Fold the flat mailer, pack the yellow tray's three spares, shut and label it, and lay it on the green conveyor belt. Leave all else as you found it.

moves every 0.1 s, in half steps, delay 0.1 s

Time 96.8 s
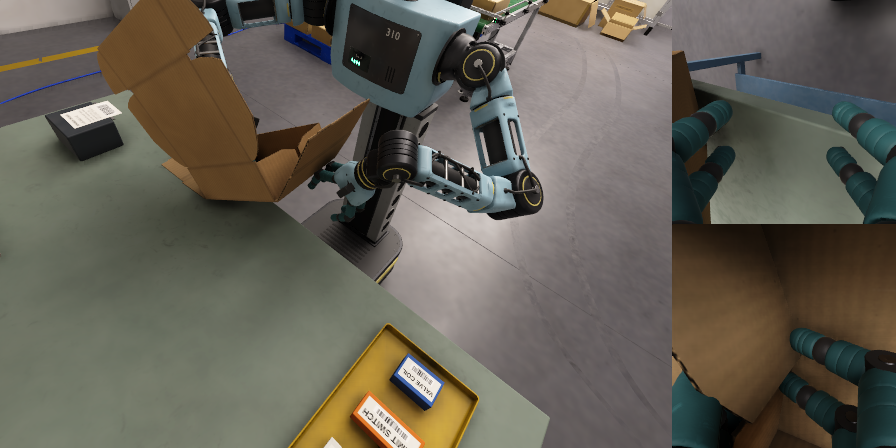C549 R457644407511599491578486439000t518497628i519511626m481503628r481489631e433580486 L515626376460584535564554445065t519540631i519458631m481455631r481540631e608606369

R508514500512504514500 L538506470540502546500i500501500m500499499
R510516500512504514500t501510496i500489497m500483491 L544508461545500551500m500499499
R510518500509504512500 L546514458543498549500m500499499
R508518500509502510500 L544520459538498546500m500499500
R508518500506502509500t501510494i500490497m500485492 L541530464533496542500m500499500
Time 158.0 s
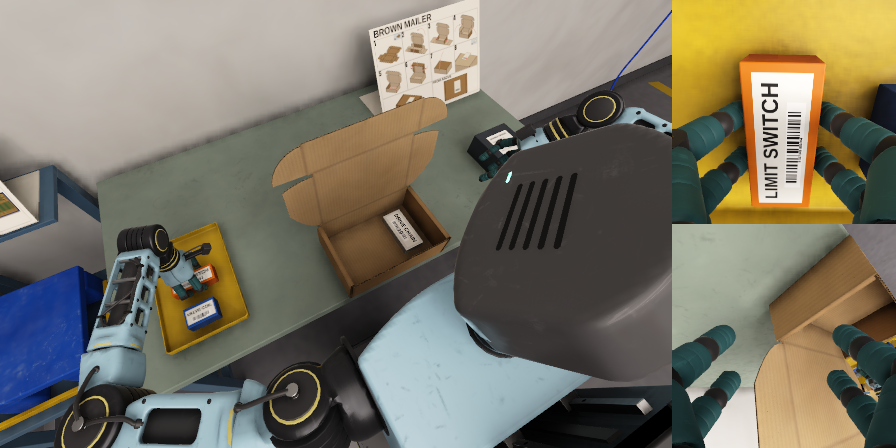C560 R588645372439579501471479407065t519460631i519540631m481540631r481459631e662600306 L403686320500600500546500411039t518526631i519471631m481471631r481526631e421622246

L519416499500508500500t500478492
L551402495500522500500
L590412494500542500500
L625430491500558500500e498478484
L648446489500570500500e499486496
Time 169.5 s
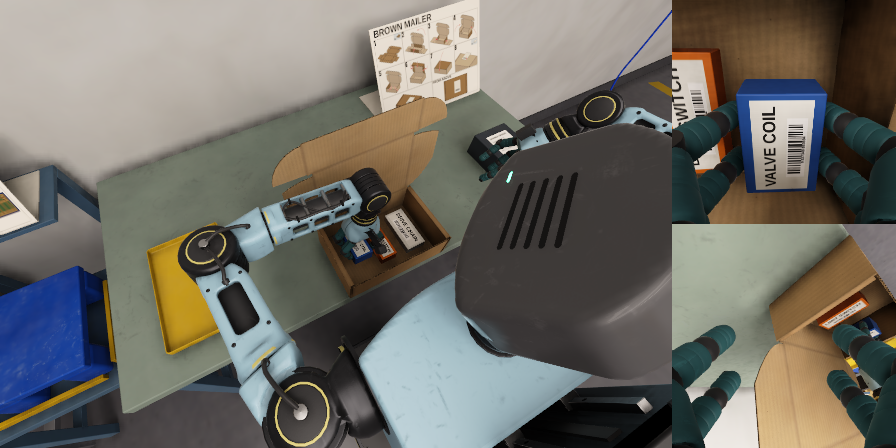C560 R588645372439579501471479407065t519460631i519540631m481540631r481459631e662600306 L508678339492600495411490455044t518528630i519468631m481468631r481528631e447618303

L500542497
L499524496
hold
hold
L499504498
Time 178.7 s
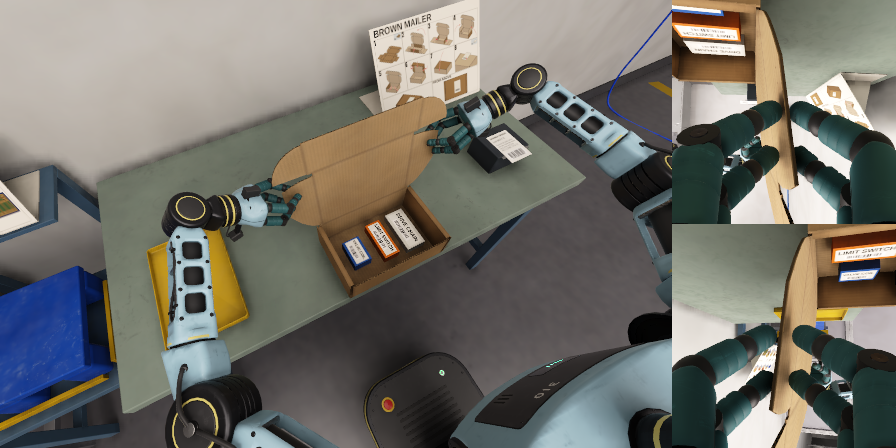C560 R556639391418554480525503403009t519488631i519513631m481510631r481487631e645618339 L471638349568553551441498581003t518510631i519492631m481490631r481511631e458618248

R514496455499548498500t500504500i500496500m500495500r500504500 L527496463497452502500t500499499i500503498m500502499r500498499
R515494449498552497500t500499500i500496500m500500499r500504500 L534496458498446501500t500490495i500516492m500514493r500486493
R509498451497554500500i500496500m500500499r500504500 L535498462499446498500t500481489i500529482m500527483r500474483
R502498452497554500500t500507498i500495498m500491497r500506498 L538498467499446496500t500475484i500534475m500534475r500467476
R498498450497552502500t500518492i500482490m500478489r500518490 L539498469499446496500i500532476m500533476r500468477
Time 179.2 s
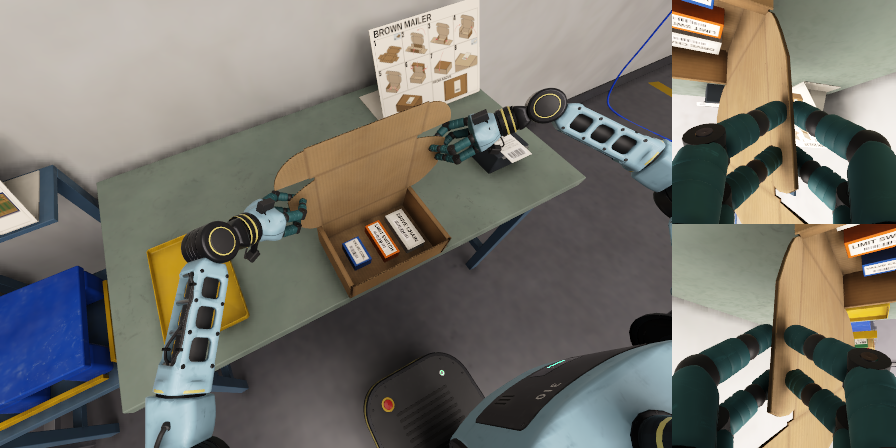C560 R558638384417556506493502400004t519487632i519507631m481509631r481491631e662616332 L475638343546555569418498557000t518509631i519496630m481493631r481507630e453616229

R495500449496552505500t500526486i500472481m500467479r500529481 L542500472501446494500t500476485i500531477m500532477r500469478
R489500451498552507500t500526484i500472479m500464474r500532477e519484486 L544500475501446494500t500477486
R486502453498552507500e506488495 L546502481502446493500
R481502457498552507500 L547502486505446494500
R479502461497554510500t500524486i500472479 L546502491506444495500
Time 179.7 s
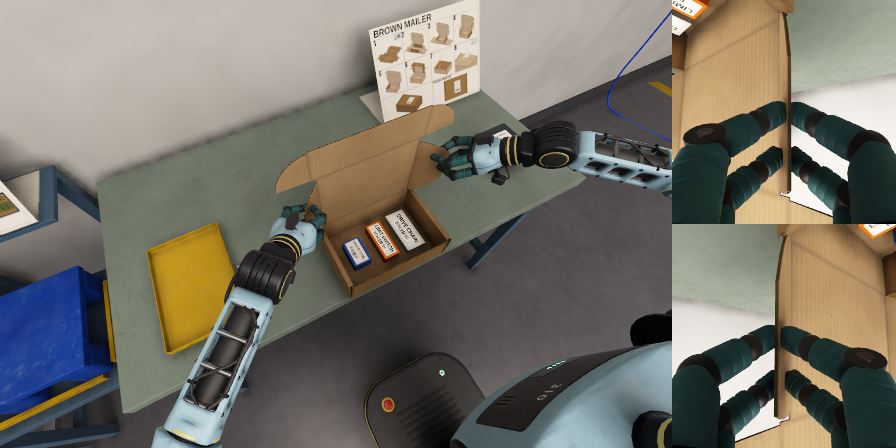C560 R557638375424554537456500410000t519491630i519504629m481506631r481493630e670612327 L483638338518555582402501520000t518508630i519496630m481494630r481507630e452612219

R475502466498554511500 L543502498508444494500
R473502470499554513500 L543502501510444493500i500533476e506518570
R470502472501554512500 L542502504510444493500e511520586
R472504471502554513500 L542506504511446495500e516520597
R477512465511550519500 L542512497522450499500
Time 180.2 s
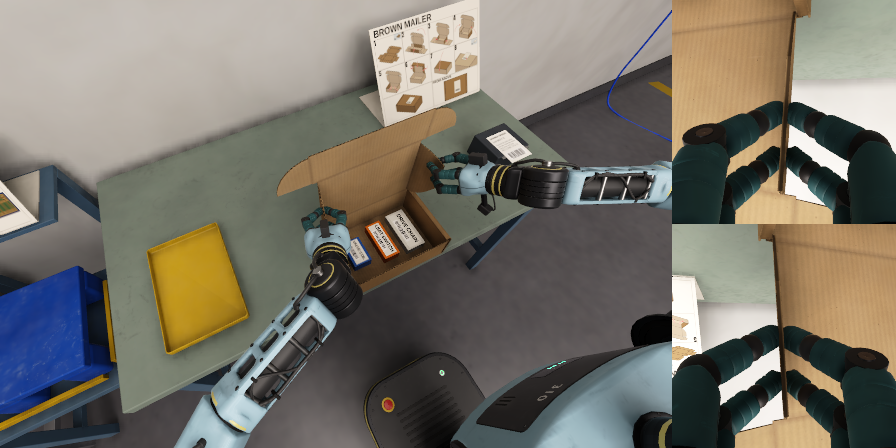C560 R553639368440550562426495433000t519492630i519505629m481506631r481493630e663615332 L491639337486550585402506481000t518507629i519495631m481494630r481507630e453615229

R487520458522544524500 L542522487531458505500
R497530455532530526500t500522488i500470478 L538530475540470511500
R505536456538518525500 L534536468543482515500
R512542459542510524500 L527542466543490518500
R515544462543504521500 L524546465543496521500
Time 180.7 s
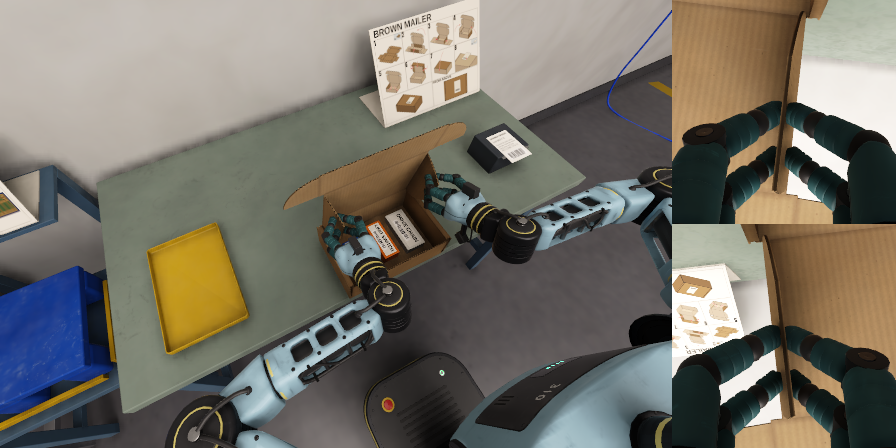C560 R551643360454530583412489455000t519492630i519505629m481506631r481493630e650625336 L498643334461530587411511456000t518507629i519495631m481494630r481506630e457624242

R517548465543500521500e495548484 L520548466541500522500t500479488i500534474m500532476
R516550468543498518500 L515552467540502525500
R516554471545496517500 L512554469539504526500
R516552474542496514500 L512552472536504526500e517538500
R511538482531496509500i500469477m500465473 L507538480526504518500
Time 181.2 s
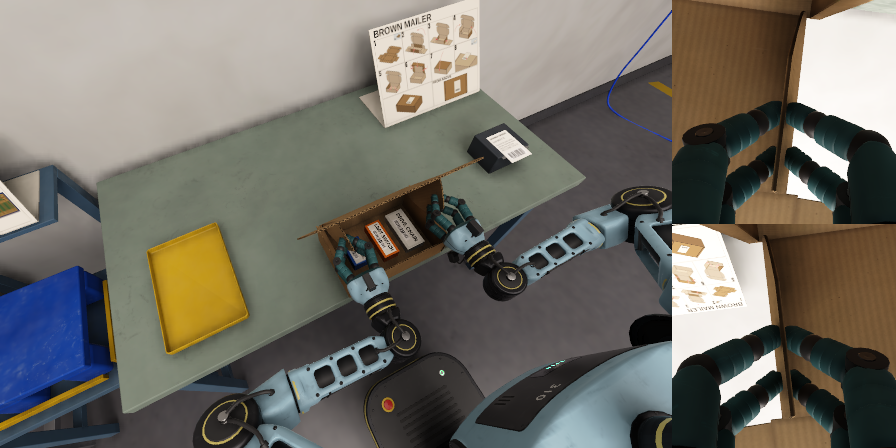C560 R555652353452497588413490452000t519493630i519505629m481506631r481493630e650635333 L502652327459497591409511459000t518507629i519495631m481494630r481506630e460635241

hold
L502508496505500506500
hold
hold
Lt500480489
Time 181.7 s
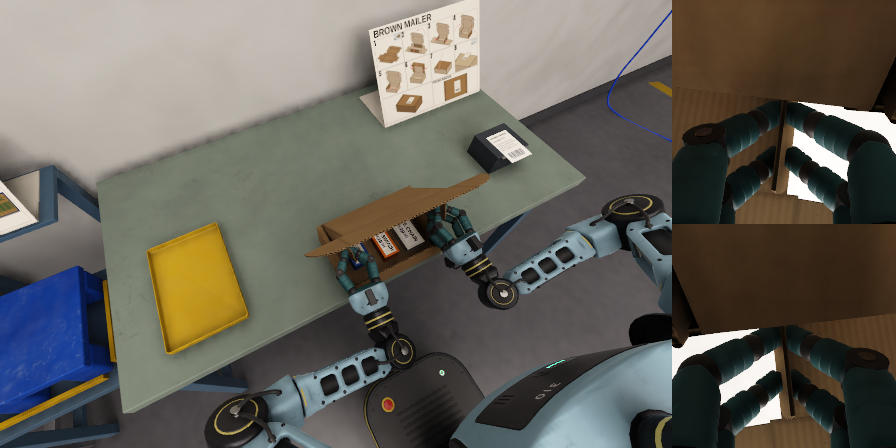C560 R556656351451483586414492449000t519493630i519505629m481506631r481493630e649639331 L503656324461483591408509462000t518507629i519495631m481494630r481506630e462638241

R500500497t500511495i500483490m500480489r500517491
R502502496t500499500i500499500m500499500r500499500
R506502491t500498500i500502500m500502500r500498500
R508504484t500496500i500504500m500504500r500496500
R518506470t500490500i500511500m500514499r500491500
R529510452t500477500i500524501m500526499r500476500
R547512446502506499500t500468499i500530501m500530499r500465498
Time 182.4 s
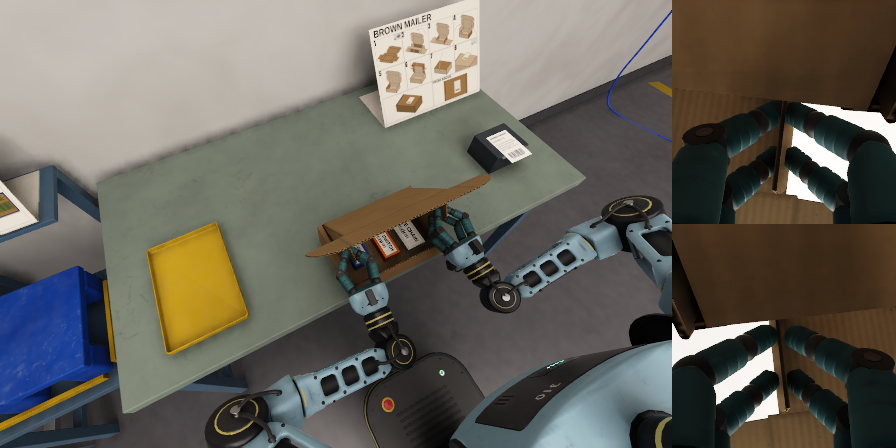C560 R557657348451483585414492449008t519486630i519510630m481511632r481487631e650640331 L503656324461484591408508462000t518507629i519495631m481494630r481506630e462638241

R565512457499514496500t499472499r500466497e520512483
R583508489500528493500t500489500m500512500r500486499e533508481 Li500535473
R598504525498542487500t500501501r500499501e542500479
R601500560494552482500t500505501r500506501e541488485
R592500589484554475500r500505501e535470497
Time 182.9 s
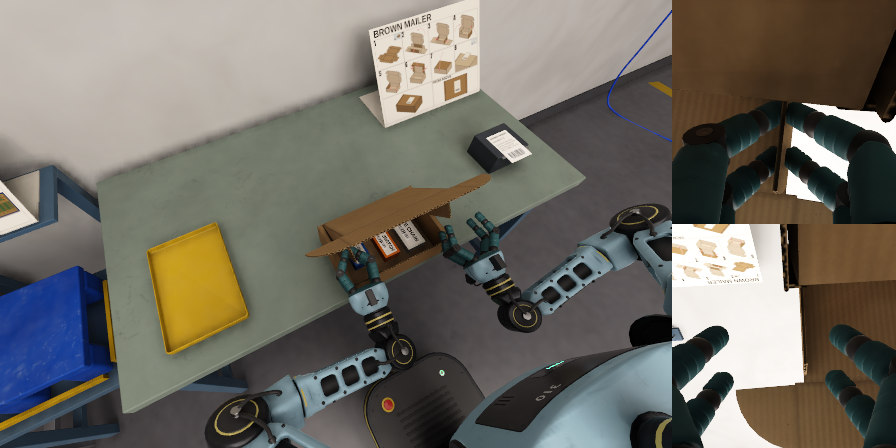C560 R571659342461486591408495460066t519457631i519539631m481539631r481455630e656642327 L503656324461484591408508462000t518507629i519495631m481494630r481506630e462639241

R574500609472552468500
R556500625461550464500
R542498625449542463500
R534492619436532467500
R527484594425516475500
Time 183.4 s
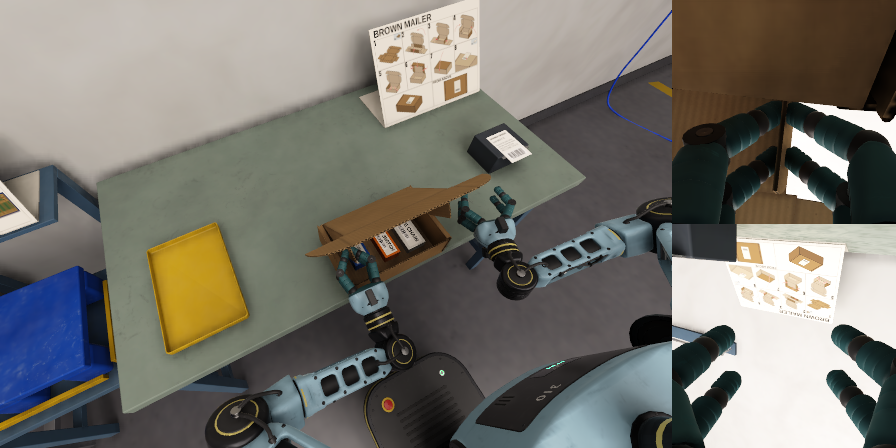C560 R586660365494510599401513493064t519460631i519540631m481540631r481460631e661634328 L503656324461484591408508462000t518507629i519495631m481494630r481506630e462639241

R520474565417500488500
R514468537412488502500
R511466522411482510500
R508460514412478515500 Lt500480490m500533475
R505448511413476516500e512450499
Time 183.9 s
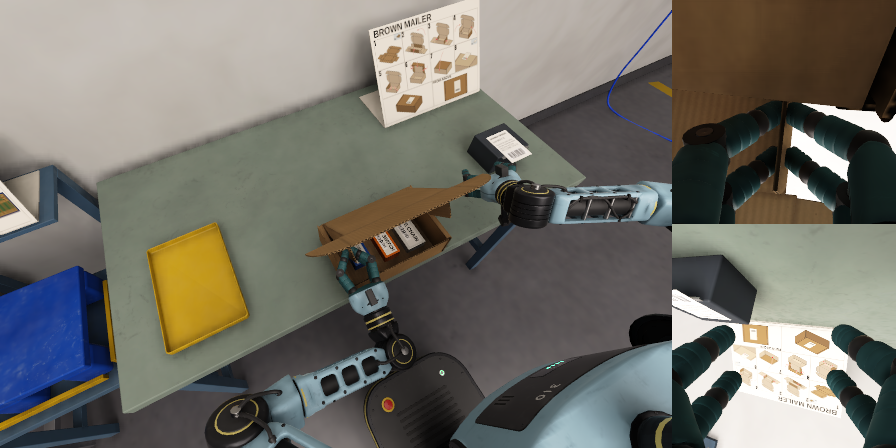C560 R591657379499563578403518485064t519460631i519540631m481540631r481460631e667622328 L503656324461484591408508462000t518507629i519495631m481494630r481506630e462639241

R503424508417474518500
R497396500425472520500
R494374492432472522500
R492362486436472521500
R482370479444472521500
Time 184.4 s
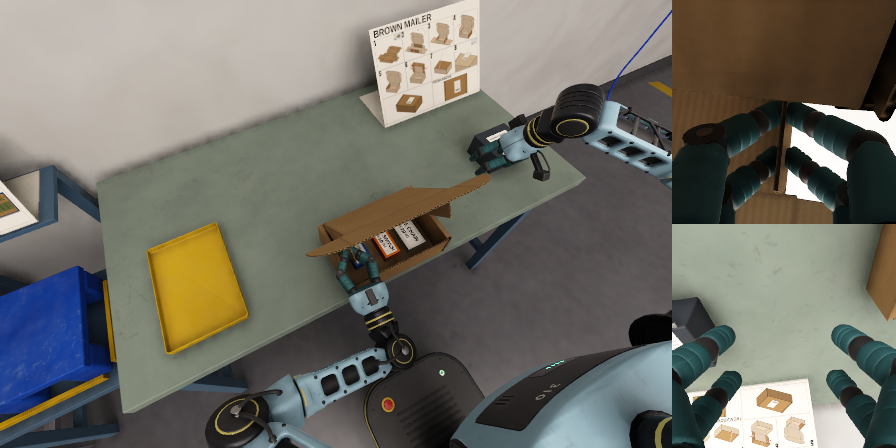C560 R590641379479593529407490464064t519460631i519540631m481540631r481460631e666613329 L503656324461484591408508462000t518507630i519495631m481494630r481506630e462639241

R462388468450476519500
R441422456462482515500
R418462446475488510500
R405492441486494508500e453498520
R397508437492498506500
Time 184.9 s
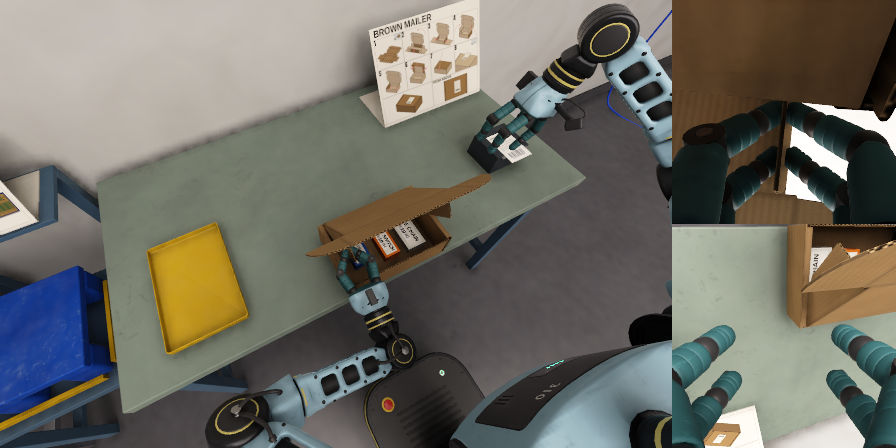C560 R581620372465593493416465458064t519460631i519540631m481540631r481460631e653608337 L503656324461484591408508462000t518507630i519495631m481494630r481506630e462639241

R404514436494500505500 Li500535472r500470479
R419522436494500505500 L502500499
R445528441
R478532449
R500530463
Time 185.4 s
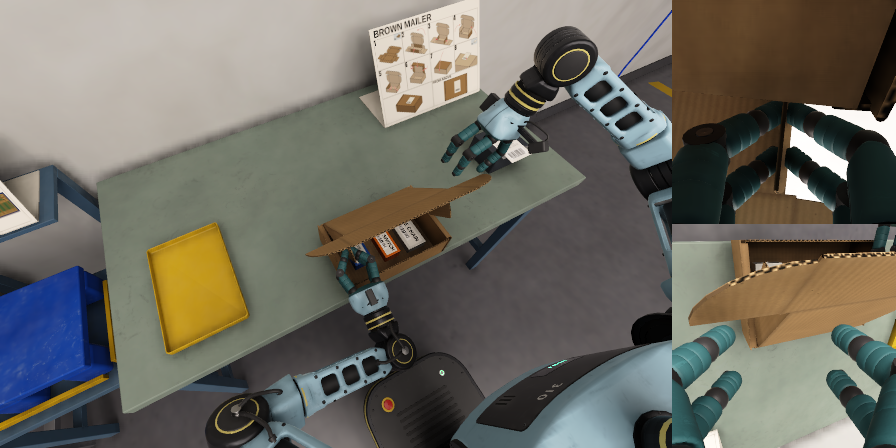C560 R562623359462592488418460458064t519460631i519540631m481540631r481460631e645609340 L503656324461484591408508462000t518507630i519495631m481494630r481506630e462638241

R506520478
R505510489
hold
hold
hold
